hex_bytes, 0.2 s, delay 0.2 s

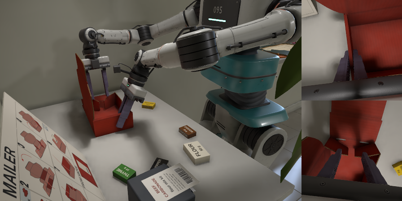R -235 381 865, 11 98 -18, 90 -2 44, 55. L -127 423 689, -40 90 -19, -44 -1 90, 10. Base. Camera 1256, -1 43 90, 100 2 0

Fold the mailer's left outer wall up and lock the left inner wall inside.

80080080080080080092180D8037FA8018087F6F30800800800
